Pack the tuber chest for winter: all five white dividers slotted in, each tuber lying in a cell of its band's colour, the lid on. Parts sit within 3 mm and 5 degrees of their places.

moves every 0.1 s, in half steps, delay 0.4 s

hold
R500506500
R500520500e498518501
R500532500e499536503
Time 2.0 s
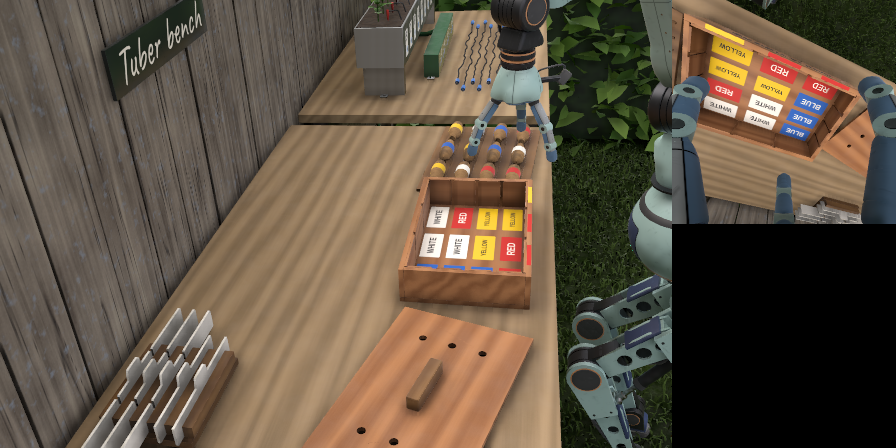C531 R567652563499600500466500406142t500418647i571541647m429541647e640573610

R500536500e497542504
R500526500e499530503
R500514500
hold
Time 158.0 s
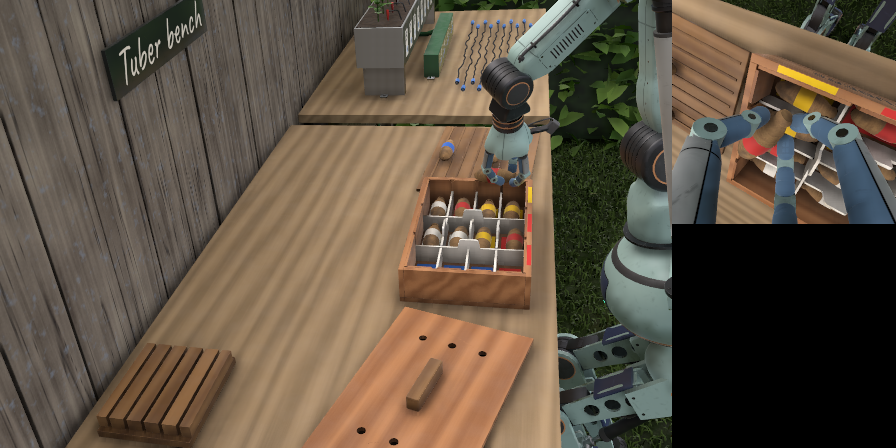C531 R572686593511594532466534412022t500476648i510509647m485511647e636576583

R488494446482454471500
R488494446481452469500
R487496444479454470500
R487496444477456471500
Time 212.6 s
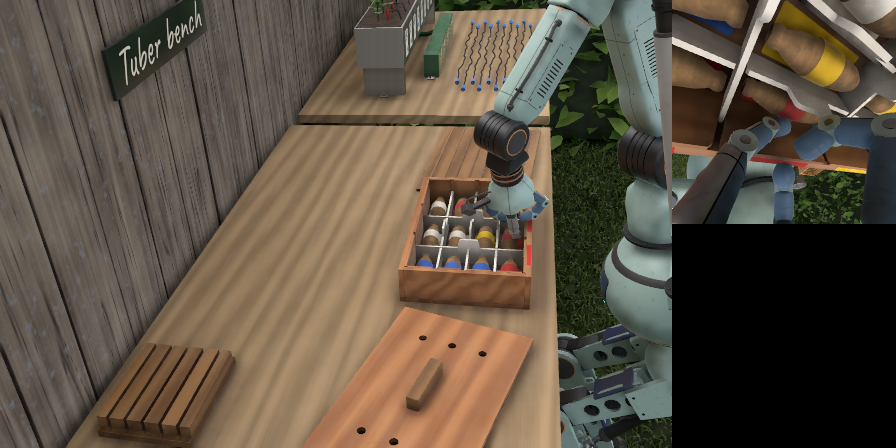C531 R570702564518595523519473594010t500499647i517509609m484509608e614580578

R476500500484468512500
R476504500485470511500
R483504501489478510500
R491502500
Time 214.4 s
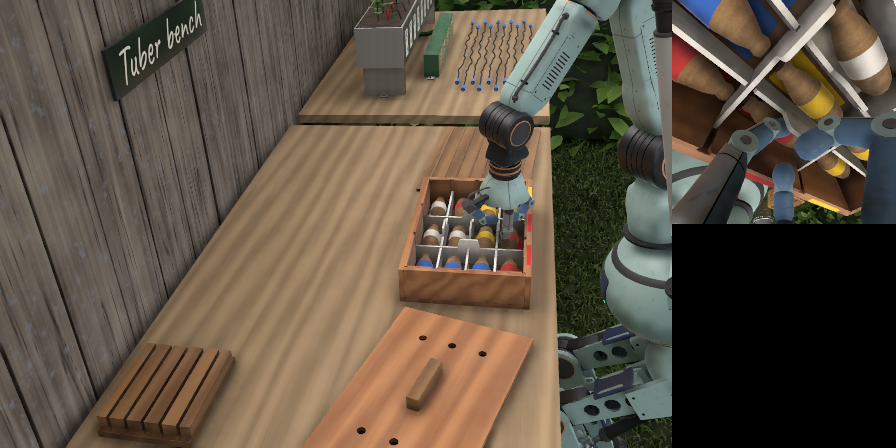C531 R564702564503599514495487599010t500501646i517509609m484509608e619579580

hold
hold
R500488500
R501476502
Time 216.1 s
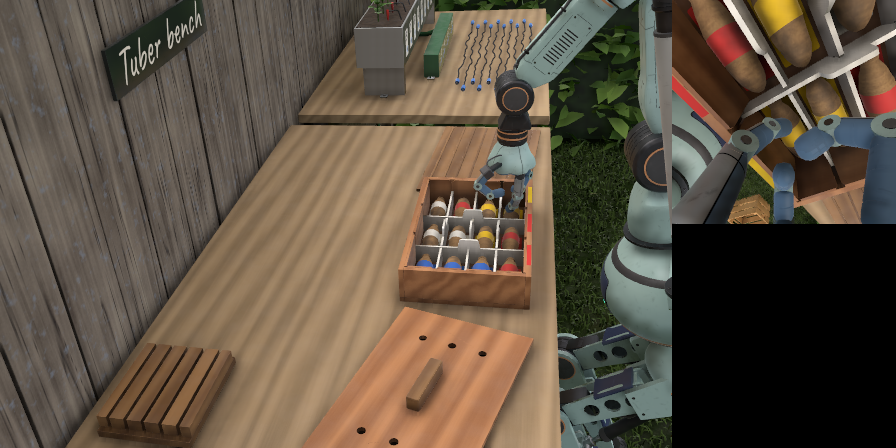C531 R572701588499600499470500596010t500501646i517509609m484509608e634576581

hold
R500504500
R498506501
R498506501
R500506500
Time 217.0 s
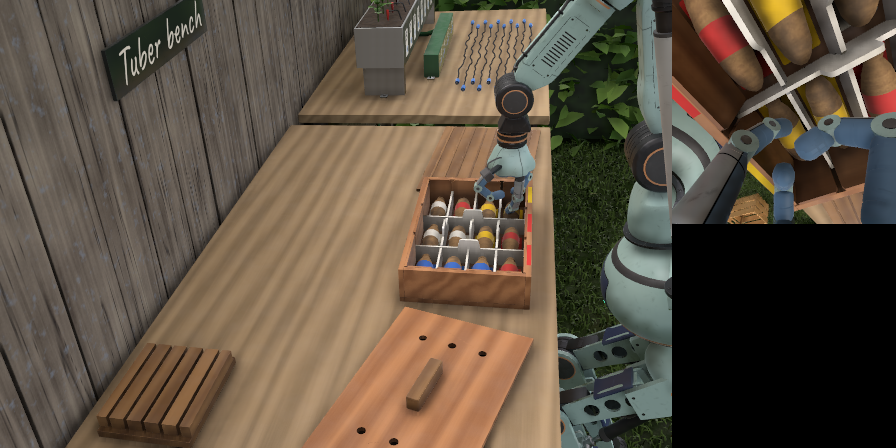C531 R572702589499600500470500595010t500501646i517509609m484509608e633577581

R502498504
R501494502
hold
Rt500501500
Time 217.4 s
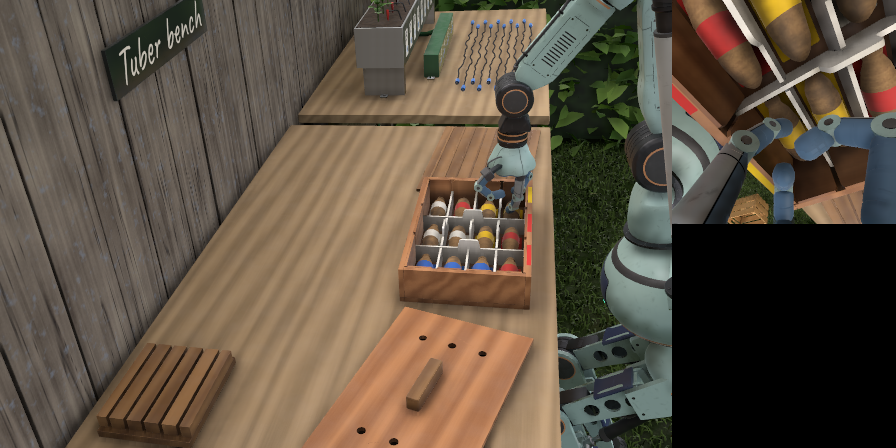C531 R572702590499600500470500595010t500501646i517509609m484509608e633577581

hold
hold
R496490502
R490482507502502499500
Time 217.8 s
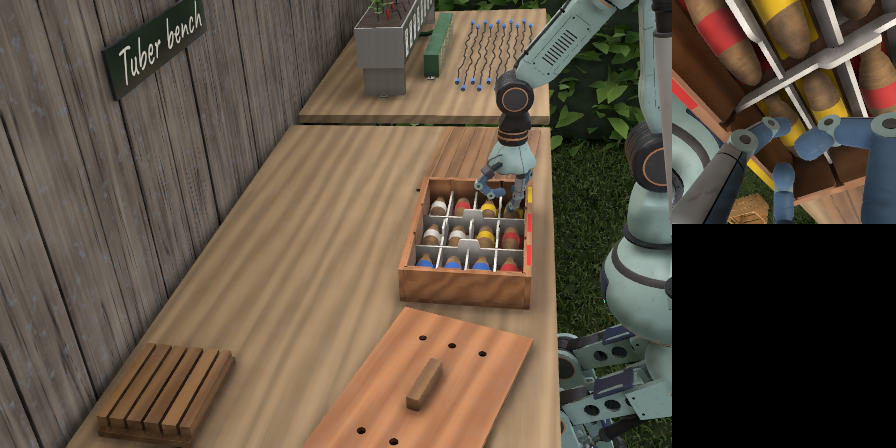C531 R572701590499600500470500595010t500500647i517509609m484509608e634576580

R468486522506508499500
R442494536508516498500
R422500546512524497500
R416502551515528499500
R419504549515524499500
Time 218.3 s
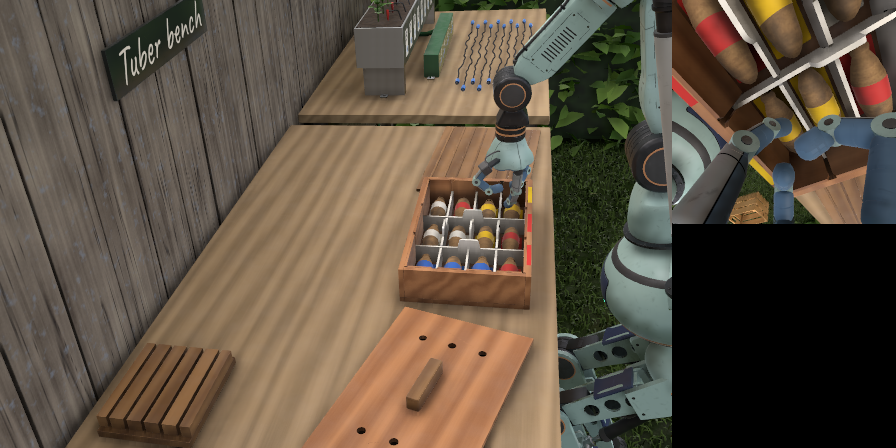C531 R571699591499600501471499596010t500500647i517509609m484509608e634576580

R432508543513520500500
R459514526
R483518510
R496512502
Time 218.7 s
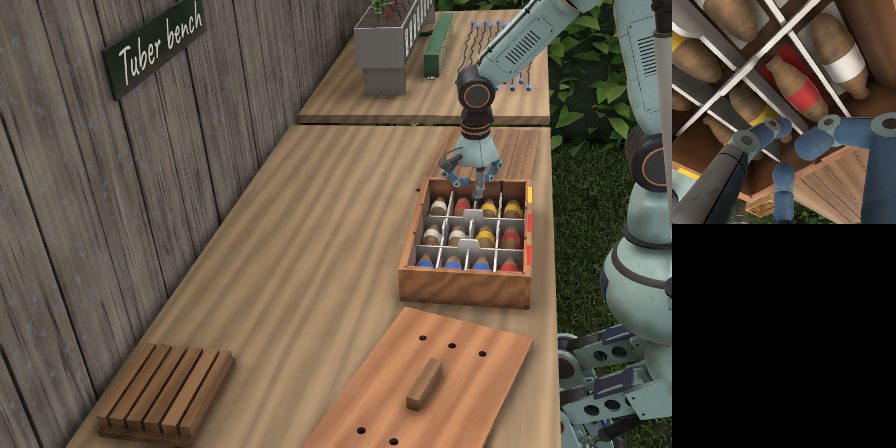C531 R552699603503599511491490599010t500500647i517509609m484509608e616580584

hold
hold
hold
R499502498
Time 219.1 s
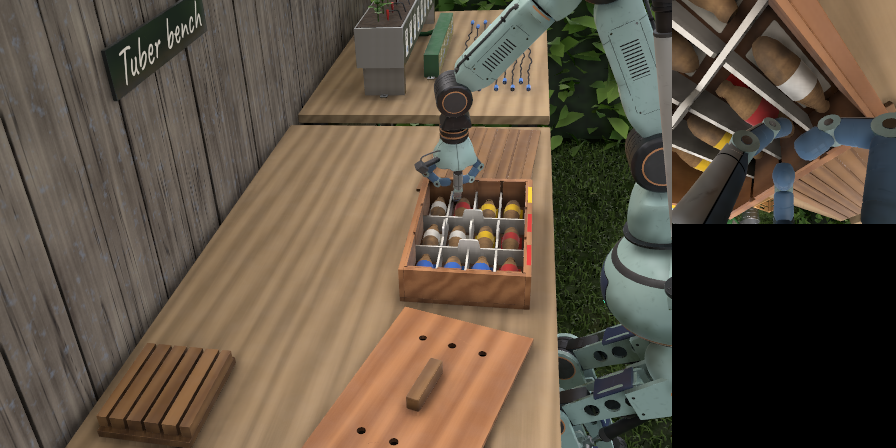C531 R546702607503599514495486599010t500500647i517509609m484509608e609582585

R498506496500502500500
R500506496
R503504496
hold
R502500499t500499500
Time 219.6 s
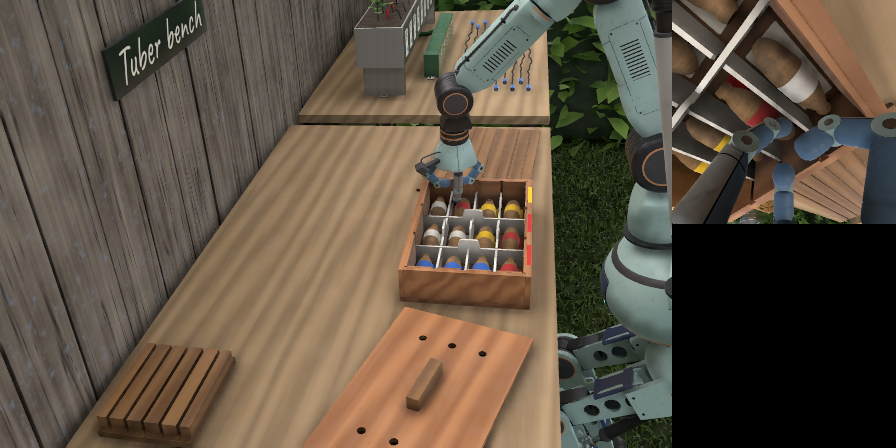C531 R546702606503599514496486599010t500500647i517509609m484509608e609583585

R501496497
R501492497
R500494500
hold
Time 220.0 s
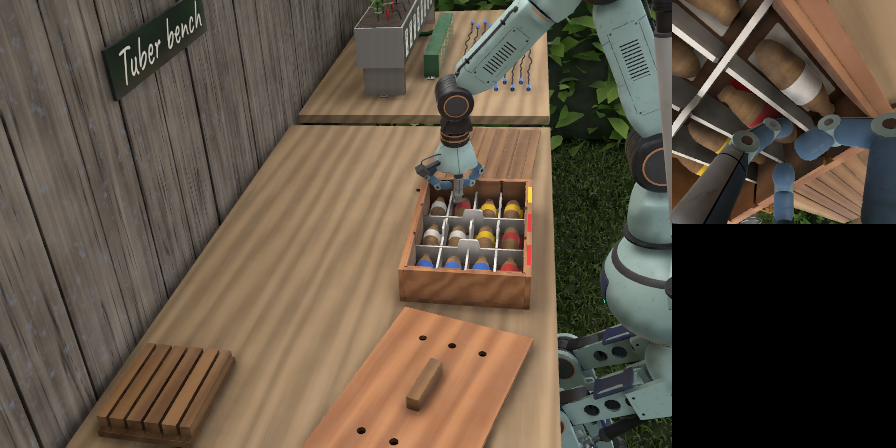C531 R546703606503599514496486599010t500501647i517509609m484509608e609583585

hold
hold
R504494500
R513490500
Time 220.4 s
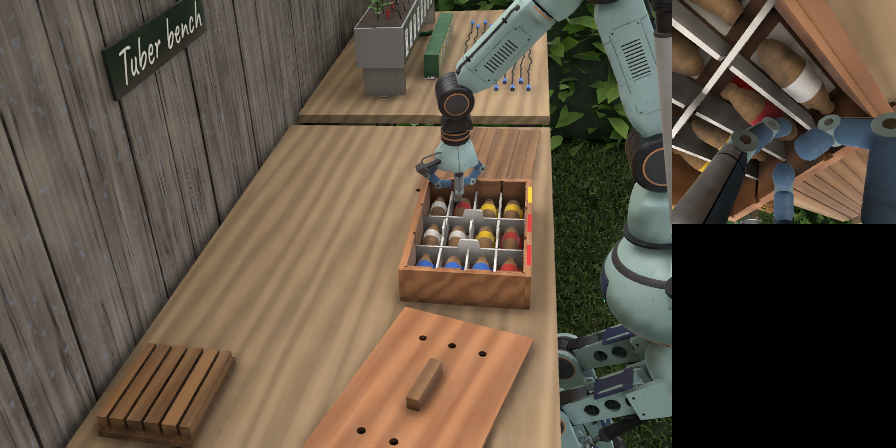C531 R546702605503599514496486599009t500500647i517509609m484509608e609582585

R528494498
R539500497
R530504499
R518508500
R507510501
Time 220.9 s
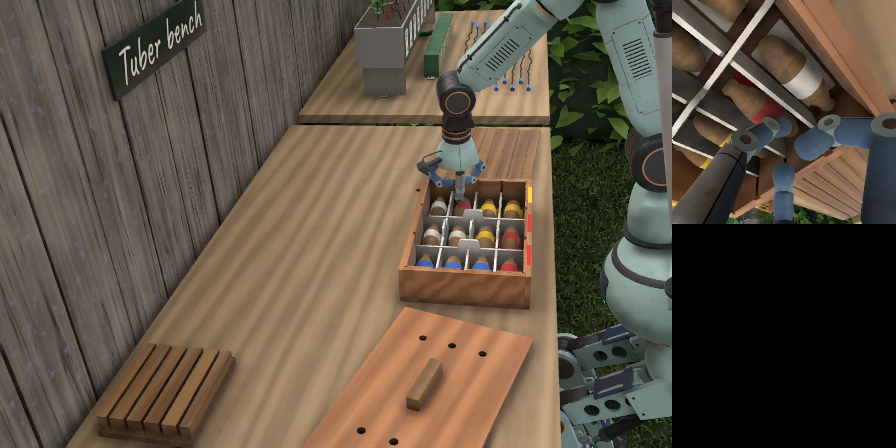C531 R547701606503599514496486599009t500500647i517509609m484509608e611582585

R500508500
R497506499
R496504497
R496502497
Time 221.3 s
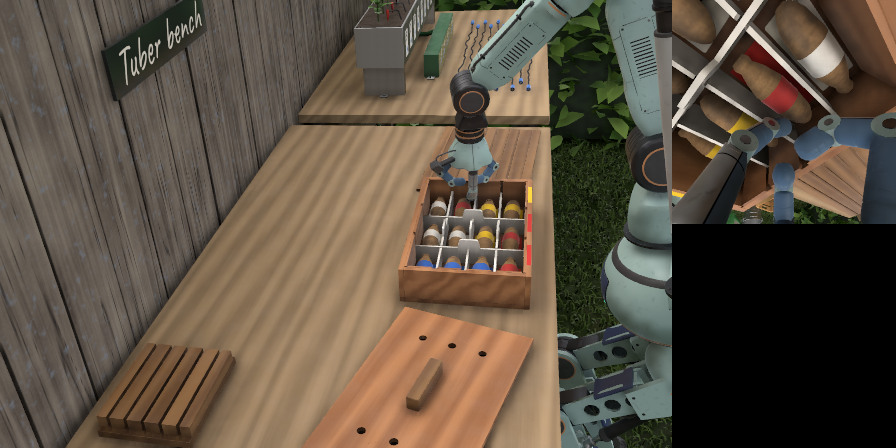C531 R554702605503599514496486599009t500500647i517509609m484509608e615580584

hold
R497496499
R497492499
R500494500
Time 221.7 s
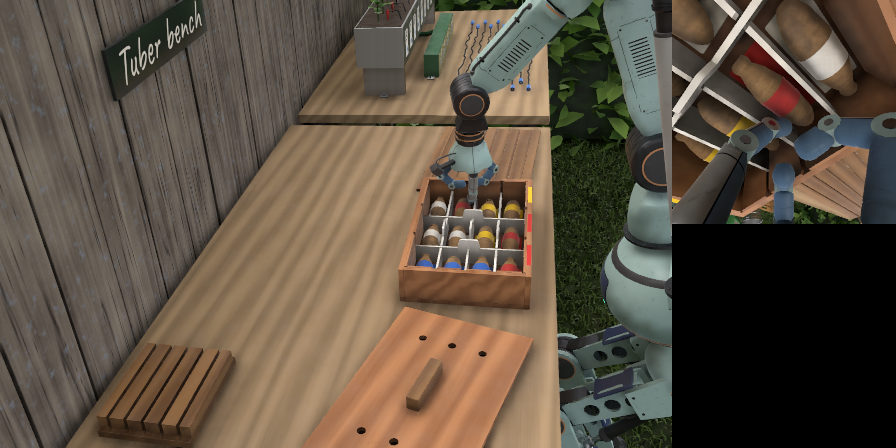C531 R554703605503599514496486599010t500500646i517509609m484509608e614581584

hold
hold
hold
R494494501501502502500
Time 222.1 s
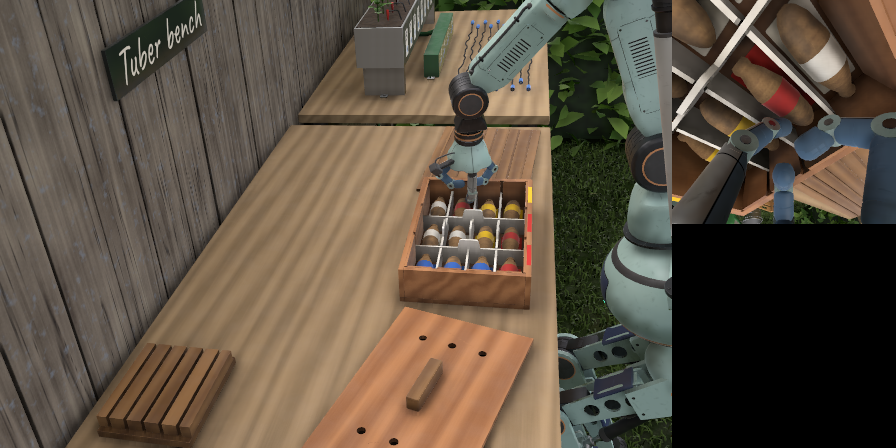C531 R553702605503599514496486599009t500500647i517509609m484509608e614581584

R486488504498506505500
R473486508493516514500
R459488512488528521500
R453496513484530523500
R457504512485524520500
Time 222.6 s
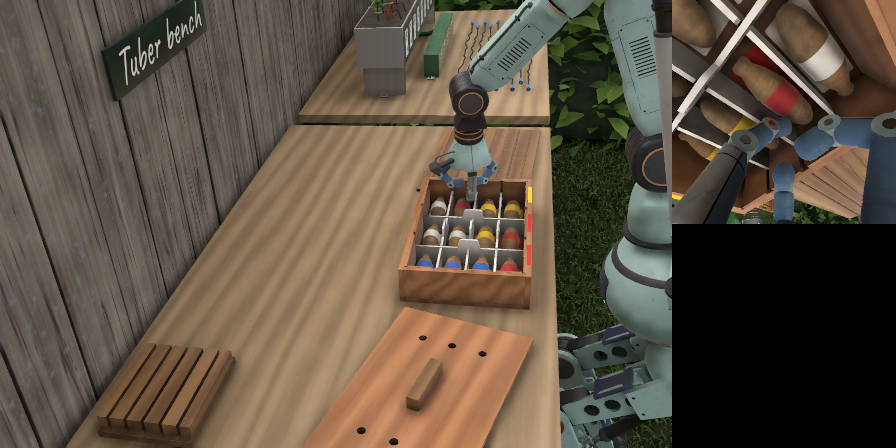C531 R552701605502599514497486599009t500500647i517509609m484509608e615580584

R475514507493514512500
R492518502
R499512498
R500504500
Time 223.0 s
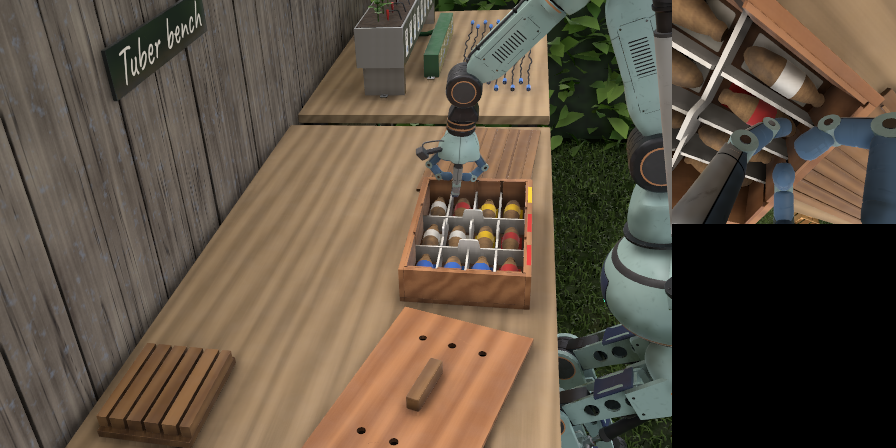C531 R544699607491599506515495599009t500500647i517509609m484509608e615581585

hold
hold
R502504499
R502506499
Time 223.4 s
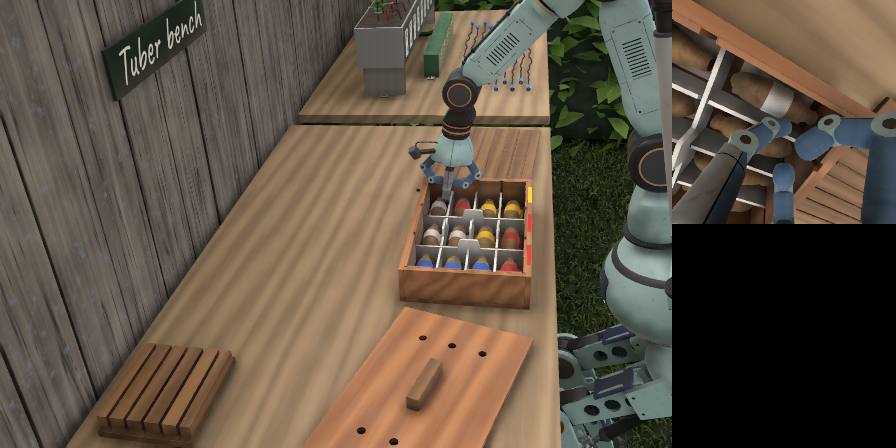C531 R541702608486599504522499598009t500500647i517509609m484509608e612582586

R501506497497500499500
R499504498
R499502498
R496502497
R497498499
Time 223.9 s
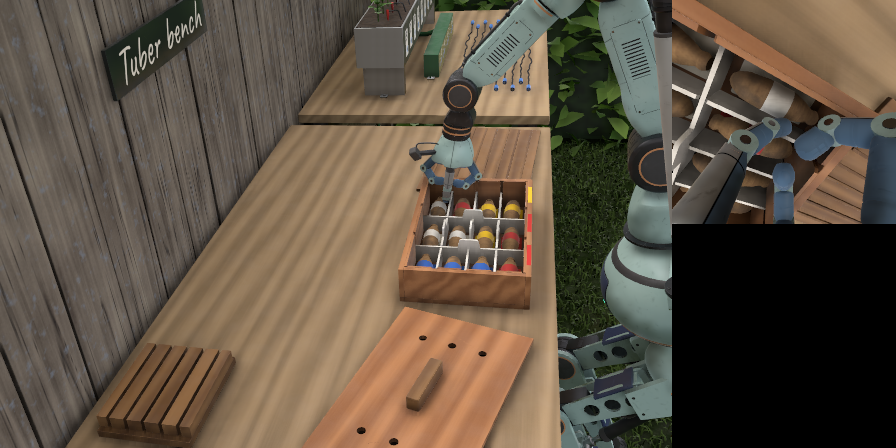C531 R541703608486599504521500598009t500500647i517509609m484509608e611582586

R500492500
hold
hold
hold
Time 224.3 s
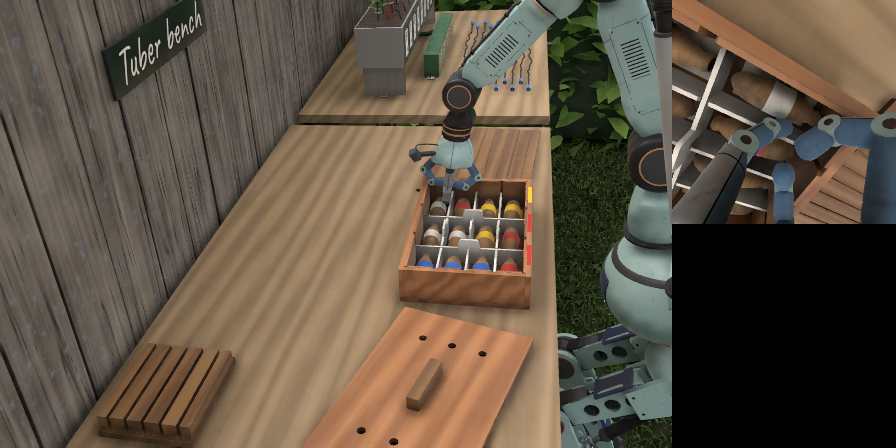C531 R541703607486599503522500598010t500501646i517509609m484509608e611582587

R500490500
R500476500
R500458500
R500444500
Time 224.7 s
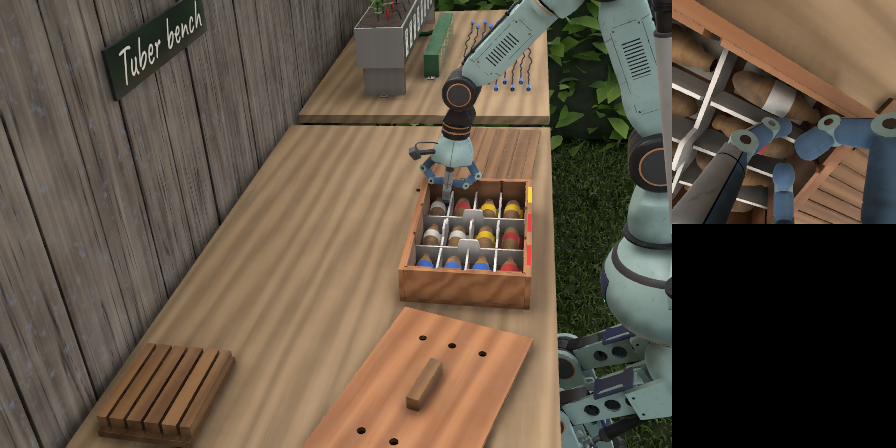C531 R541702607486599503521500598009t500500647i517509609m484509608e612582586

R500454500
R500470500
R500486500
hold
